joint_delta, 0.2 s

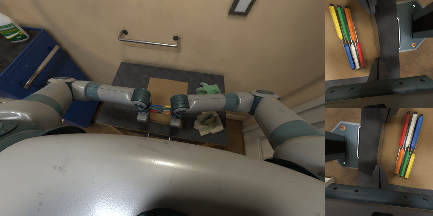R joints 52 21 -96 125 49 -94 15, 337 -25 774, 0 1 -100, 100 -2 0, 2. L joints 46 37 -89 132 47 -94 2, 339 135 774, 0 0 -100, -100 2 0, 2. Torso joints 769. Base. Camera 113 10 1471, 41 6 -91, 15 -99 0

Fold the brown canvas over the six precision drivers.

R517497516502532486498501 L517498513506527486501501 B500500500
